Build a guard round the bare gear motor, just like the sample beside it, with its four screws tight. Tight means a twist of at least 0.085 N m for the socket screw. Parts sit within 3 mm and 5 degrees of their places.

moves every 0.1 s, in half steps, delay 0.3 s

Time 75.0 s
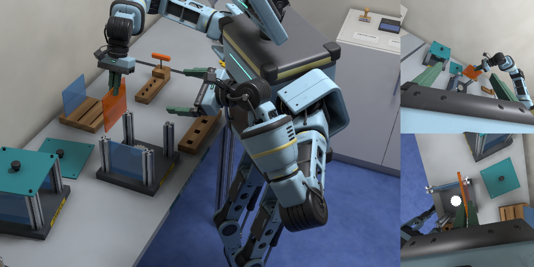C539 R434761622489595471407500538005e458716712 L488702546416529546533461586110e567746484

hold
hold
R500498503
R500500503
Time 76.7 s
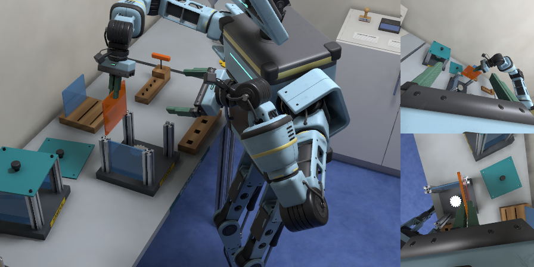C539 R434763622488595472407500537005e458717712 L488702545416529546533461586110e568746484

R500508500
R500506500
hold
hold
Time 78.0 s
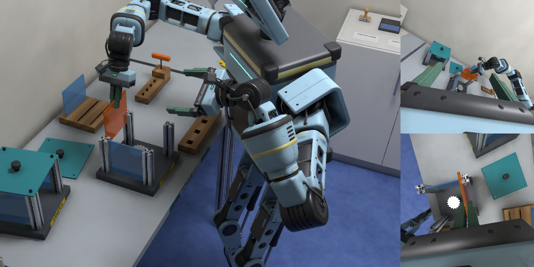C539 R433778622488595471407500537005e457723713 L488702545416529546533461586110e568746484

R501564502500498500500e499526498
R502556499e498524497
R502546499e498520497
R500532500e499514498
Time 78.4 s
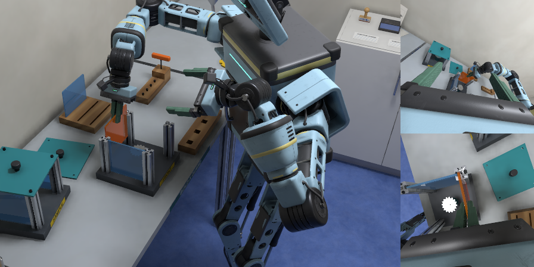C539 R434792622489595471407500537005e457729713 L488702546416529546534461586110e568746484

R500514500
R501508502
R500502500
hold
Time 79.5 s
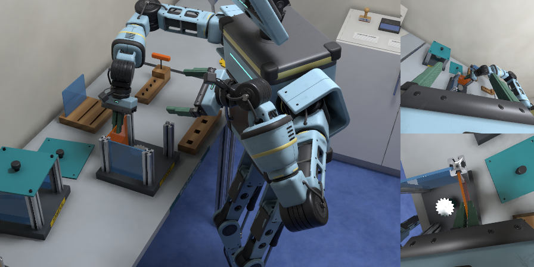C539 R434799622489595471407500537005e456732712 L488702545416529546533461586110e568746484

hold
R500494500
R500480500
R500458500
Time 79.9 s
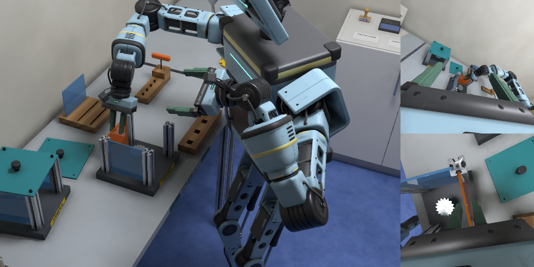C539 R434799622489595471407500537024e456732712 L488702545416529546533461586110e568746484

R500434500
R497422510
R491426526
R481450550500500500506e520478539
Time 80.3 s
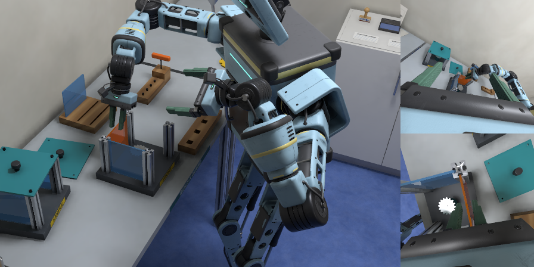C539 R434790622489595471407500537024e457729713 L488702546416529546533461586110e568746484

R473478573e528492554
R466498590e536506568
R463506600e540512567
R461510601500502500500e541514562
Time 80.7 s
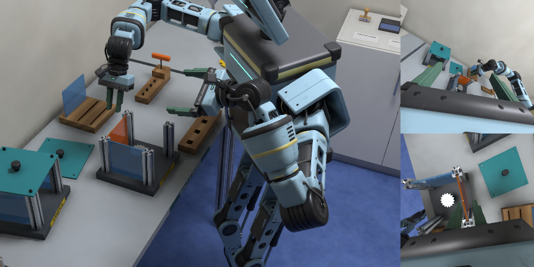C539 R429779635489595471407500537030e461725721 L488702545416529546534461586110e568746484

R461510601e542512556
R458514600e538512547
R452510595e529510534
R443510589e519508521
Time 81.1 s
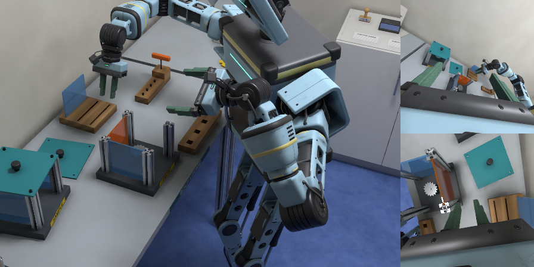C539 R422781654488595471407500537030e469728734 L488702546416529546534461586110e568746484

R434514583500502500500e507506507
R426510579
R424514576
R423514574
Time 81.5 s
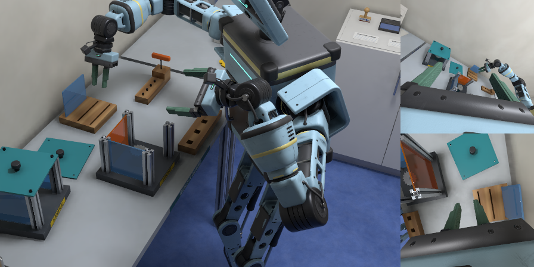C539 R407783675488595470407501538030e474729740 L488702546416529546534461586110e568746484

R424512576
R432516567
R446524552
R464528535501502502500
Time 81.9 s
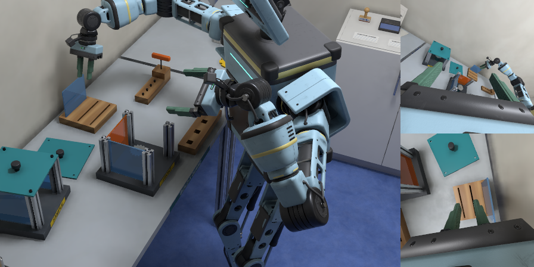C539 R393786689489595470407501538030e470731735 L488702545416529546533461586110e568746484

R481524518
R492514506
R498506501
hold
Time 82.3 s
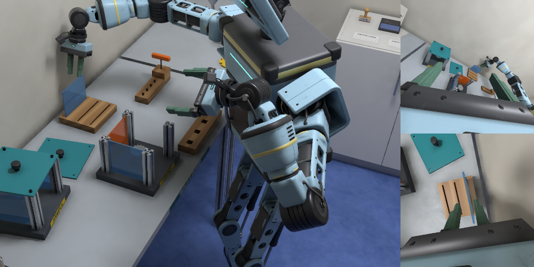C539 R384791697488595470408501538030e466734730 L488702545416529546533461586110e568746484

hold
hold
R499506498
R499514496e496498498
R499526491
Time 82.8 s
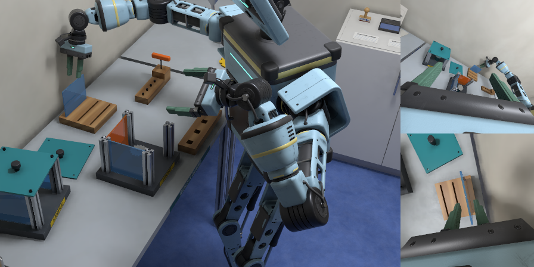C539 R384792698488595470408500539030e466734730 L488702545416529546533461586110e568746484

R496534488
R495540486
R495540486
R496530491
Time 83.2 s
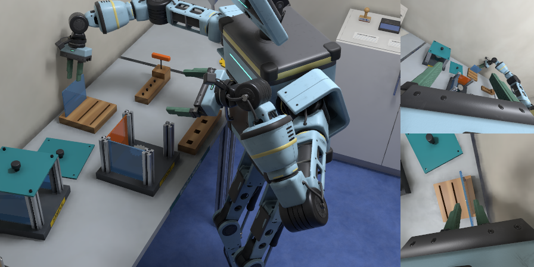C539 R384797696488595470408500539030e465735729 L488702545416529546533461586110e568746484

R497518495
hold
hold
R500500500
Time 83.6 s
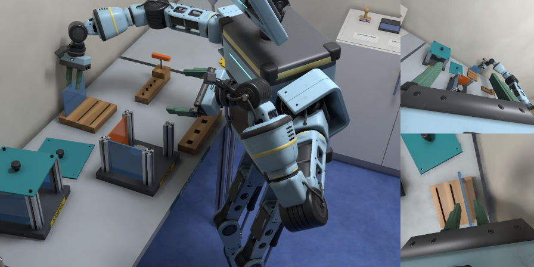C539 R383803694488595470408500539030e464738726 L488702545416529546533461586110e568746484

R500500500500500500470
hold
hold
hold
hold
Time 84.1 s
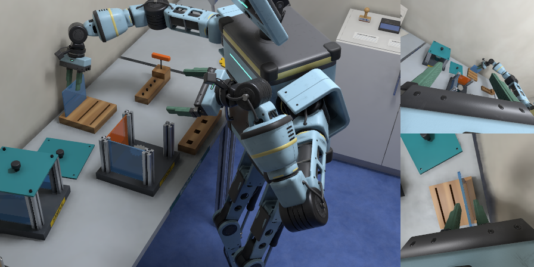C539 R383804694488595470408500539016e464738726 L488702545416529546533461586110e568746484

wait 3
R500486500
R500470500
R500440500
R503418498500502500500
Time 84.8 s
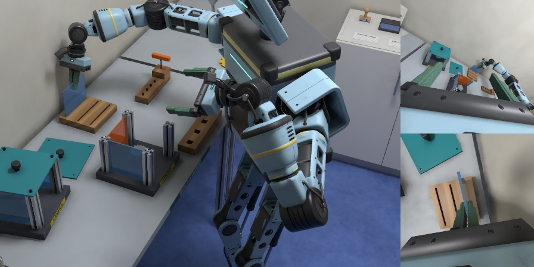C539 R383804694488595470408500539005e464738726 L488702546416529546533461586110e568746484

R514408488500508500500e514458520
R530416476500516500500
R547428459500528500500
R562440449499538498500
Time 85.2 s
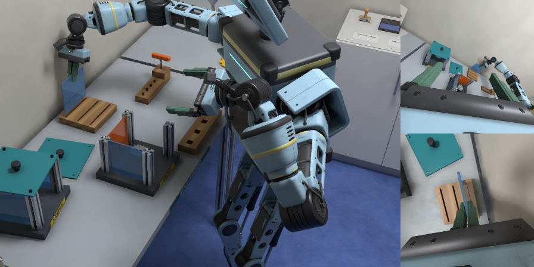C539 R383790693487595470408500540005e465731729 L488702546416529546534461586110e568746484

R571444440497542500500
R574446438497544500500
R575450437499544498500
R575450437499546498500e508476504
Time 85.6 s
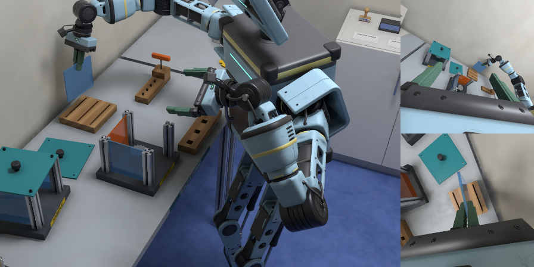C539 R394775685481595474420500560005e472726738 L488702546416529546534461586110e568746484

R577452436499546498500
R578454437499546498500
R580464436499548498500
R582472435500548500500
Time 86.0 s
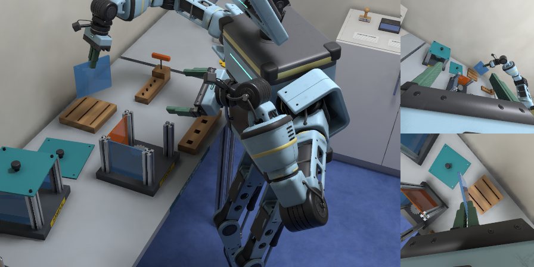C539 R411764671473594482444500583005e475722740 L488702546416529546534461586110e568746484

R584480431502548499500e469464456
R585486433500550497500e465456439
R586490432499552498500e463456431
R586490432499552498500e463456421
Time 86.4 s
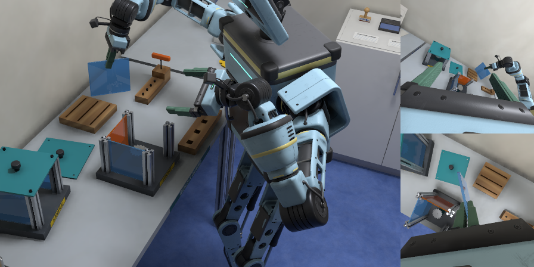C539 R428757658468594492476500597005e470716732 L488702546416529546533461586110e568746484

R584492436499548498500e468456413
R578498440500546500500e471460410
R561516455500536500500e478476427
R541528468499524498500
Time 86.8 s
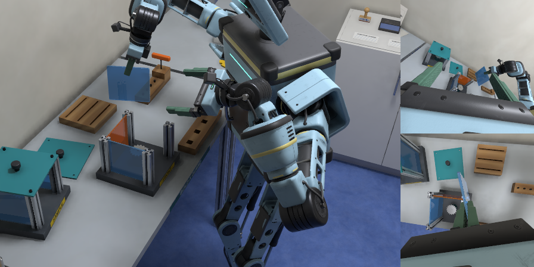C539 R447754644468595505514500599005e462706716 L488702546416529546533461586110e568746484

R521530485499512498500
R509526496
R502514499
hold
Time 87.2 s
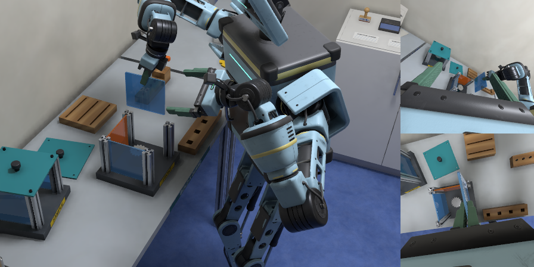C539 R459758635470595512536500593005e459704703 L488702545416529546534461586110e568746484

hold
hold
R498500501
R498502501
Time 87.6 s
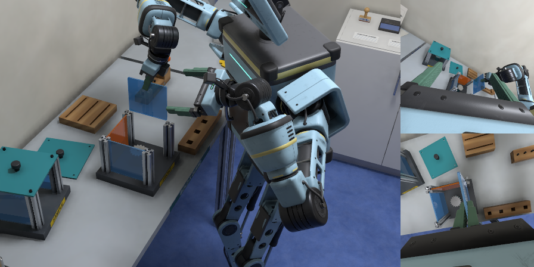C539 R459761635470595512537500593005e458704703 L488702545416529546533461586110e568746484

R500506500
R502508499
R502508499
R500508500
R500510500
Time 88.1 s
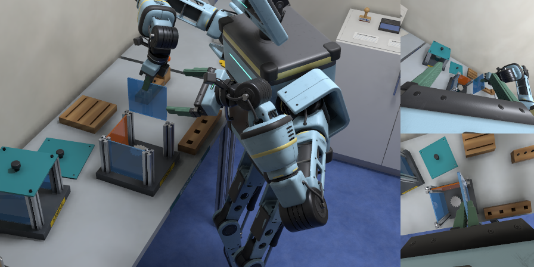C539 R459762635470595512537500593005e458705703 L488702545416529546533461586110e568746484

R500510500
R500510500
R500508500
R501506502
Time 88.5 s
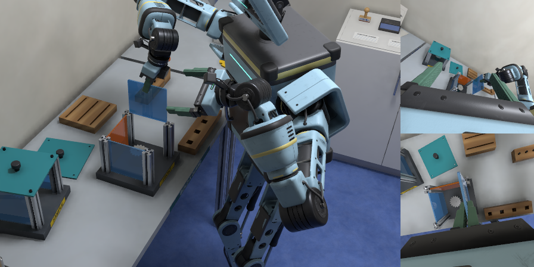C539 R459764635470595512537500593005e458706703 L488702545416529546533461586110e568746484

hold
hold
hold
R500508500
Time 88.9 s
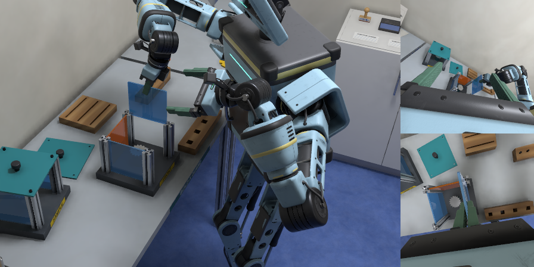C539 R459765635470595512537500593005e457707703 L488702545416529546533461586110e568746484

R500518500
R500532500
R502546499
R502560499
R500568500e490530490
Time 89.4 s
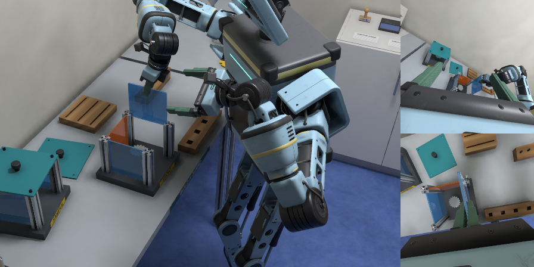C539 R459768635470595512537500593005e457709702 L488702545416529546533461586110e568746484

R500572500e490532490
R502570499e490534490
R503566500e490536490
R501558502e494532492
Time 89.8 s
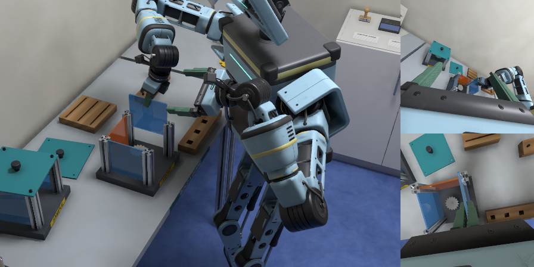C539 R459782635470595512537500593005e454716700 L488702545416529546533461586110e568746484

R500544500
R500530500
R503518500
R500508500
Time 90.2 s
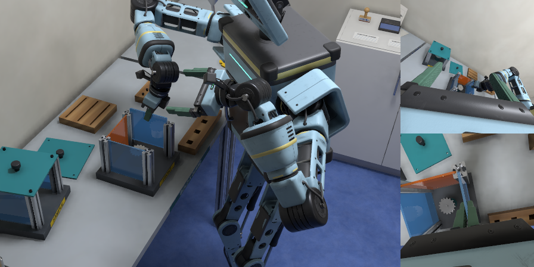C539 R459795635470595512537500593005e453723698 L488702545416529546533461586110e568746484

hold
hold
hold
hold
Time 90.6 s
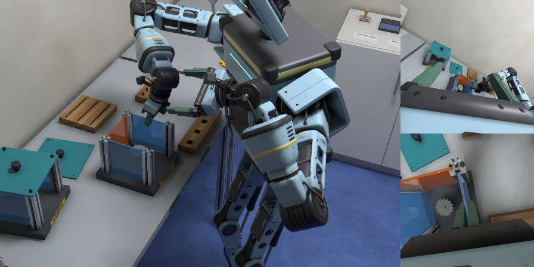C539 R459799635470595512537500593005e453724698 L488702545416529546533461586110e568746484

hold
R503498500
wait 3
R500500500500500500519
hold
hold
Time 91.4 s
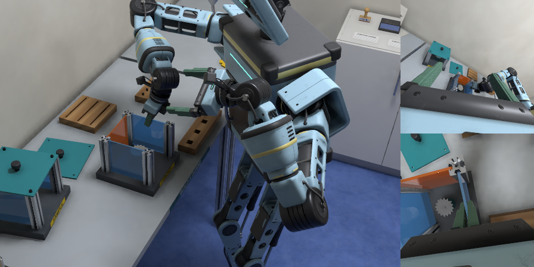C539 R459799635470595512537500593005e453724698 L488702545416529546533461586110e568746484

hold
R500494500
R500482500
R500460500
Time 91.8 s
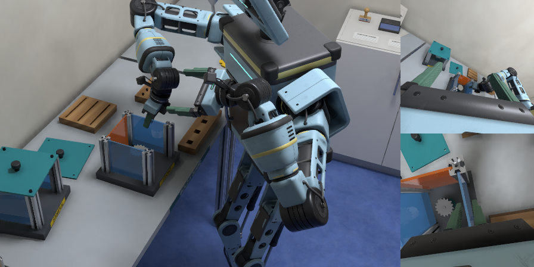C539 R459799635470595512537500593024e453724698 L488702545416529546533461586110e568746484

R499436498
R492424499e509454513
R476428497500498500500e510458515
R452448495500496500526e509474516
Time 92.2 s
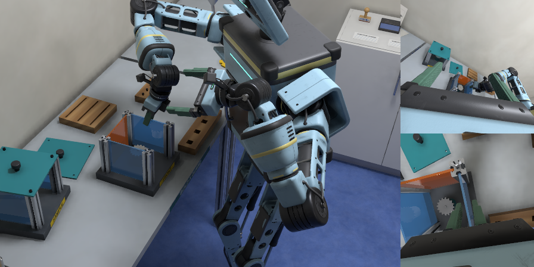C539 R459793635470595512537500593024e454720699 L488702545416529546533461586110e568746484

R425476491501494502500e504492509
R407496490501494502500e501506504
R399508488501492502500e496512498
R393514487500492503500e494514492
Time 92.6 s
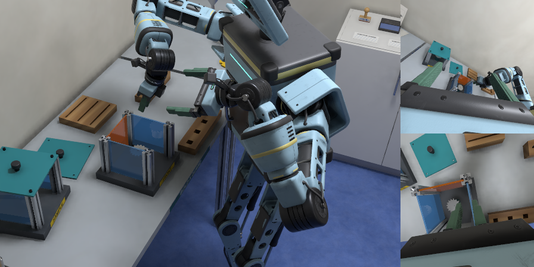C539 R450779633469594511534500594042e455714702 L488702546416529546534461586110e568746484

R396522488500492503500e492518486
R399526488500492503500e492520479
R403540488501492502500e490526473
R406550488501492502500e489532466
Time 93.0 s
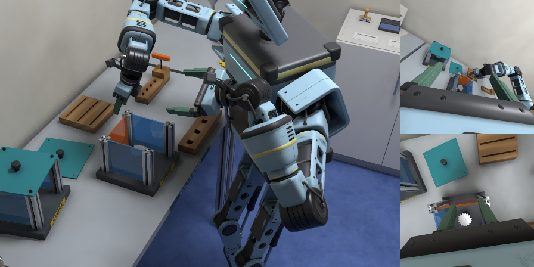C539 R430781631468594510530500595050e454717701 L488702545416529546533461586110e568746484

R408556487501492504500e489536464
R410558487501492504500e490538461
R411560489500492503500e492542454
R417564490500494503500e494546450
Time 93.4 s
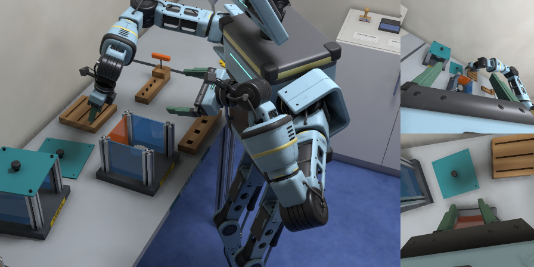C539 R409790628467594509525500597050e452724693 L488702545416529546533461586110e568746484

R427564490500494503500e498546448
R447572491
R468566493500496503500
R485558496
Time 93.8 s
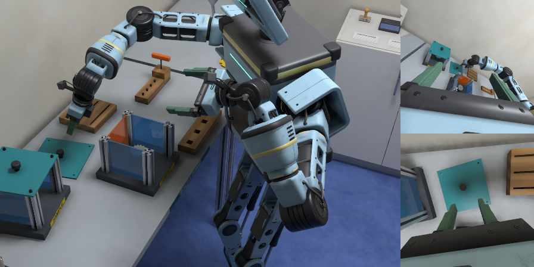C539 R391803626466594507520500598050e451733683 L488702546416529546533462586110e568746484

R496540498
R499522498
hold
R502504499
